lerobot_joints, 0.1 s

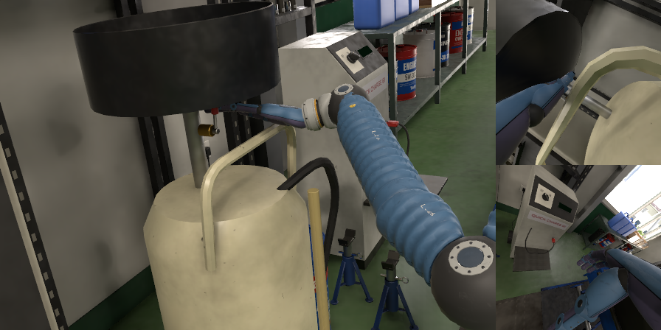R joints 88 27 -61 98 50 -97 57, 816 -42 986, 0 0 -100, 100 0 0, 116, tips 15 -27 139, 23 111 142, 6 111 142, -11 111 137. L joints -25 58 40 121 -8 -77 57, 478 869 843, 14 68 -72, -50 -58 -64, 31, tips 62 -120 84, 27 -161 111, 11 -170 120, 0 -165 107. Torso joints 233. Camera -555 1058 1223, 92 -16 -36, -22 -97 -12
{"right_j1.pos": 88.4, "right_j2.pos": 27.1, "right_j3.pos": -61.1, "right_j4.pos": 97.8, "right_j5.pos": 49.9, "right_j6.pos": -96.7, "right_j7.pos": 57.5, "right_grip.pos": 100, "right_thumb_x.pos": 15.0, "right_thumb_y.pos": -27.0, "right_thumb_z.pos": 138.7, "right_index_x.pos": 23.0, "right_index_y.pos": 110.7, "right_index_z.pos": 142.2, "right_middle_x.pos": 6.1, "right_middle_y.pos": 110.9, "right_middle_z.pos": 142.1, "right_ring_x.pos": -10.5, "right_ring_y.pos": 111.5, "right_ring_z.pos": 137.5, "left_j1.pos": -25.4, "left_j2.pos": 57.7, "left_j3.pos": 40.2, "left_j4.pos": 121.0, "left_j5.pos": -7.6, "left_j6.pos": -77.0, "left_j7.pos": 57.1, "left_grip.pos": 26, "left_thumb_x.pos": 61.7, "left_thumb_y.pos": -120.1, "left_thumb_z.pos": 83.9, "left_index_x.pos": 27.1, "left_index_y.pos": -161.0, "left_index_z.pos": 111.1, "left_middle_x.pos": 11.5, "left_middle_y.pos": -170.4, "left_middle_z.pos": 119.5, "left_ring_x.pos": -0.2, "left_ring_y.pos": -165.1, "left_ring_z.pos": 107.4, "t1.pos": 232.9}

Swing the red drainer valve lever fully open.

{"right_j1.pos": 88.4, "right_j2.pos": 26.9, "right_j3.pos": -61.2, "right_j4.pos": 97.8, "right_j5.pos": 49.8, "right_j6.pos": -96.8, "right_j7.pos": 57.6, "right_grip.pos": 100, "right_thumb_x.pos": 15.0, "right_thumb_y.pos": -27.0, "right_thumb_z.pos": 138.7, "right_index_x.pos": 23.1, "right_index_y.pos": 110.7, "right_index_z.pos": 142.2, "right_middle_x.pos": 6.1, "right_middle_y.pos": 110.9, "right_middle_z.pos": 142.1, "right_ring_x.pos": -10.6, "right_ring_y.pos": 111.5, "right_ring_z.pos": 137.5, "left_j1.pos": -23.9, "left_j2.pos": 56.7, "left_j3.pos": 40.6, "left_j4.pos": 120.4, "left_j5.pos": -6.8, "left_j6.pos": -78.4, "left_j7.pos": 59.2, "left_grip.pos": 27, "left_thumb_x.pos": 61.5, "left_thumb_y.pos": -120.1, "left_thumb_z.pos": 83.8, "left_index_x.pos": 27.1, "left_index_y.pos": -161.1, "left_index_z.pos": 111.0, "left_middle_x.pos": 7.0, "left_middle_y.pos": -172.3, "left_middle_z.pos": 116.8, "left_ring_x.pos": -29.2, "left_ring_y.pos": -165.1, "left_ring_z.pos": 108.4, "t1.pos": 233.2}
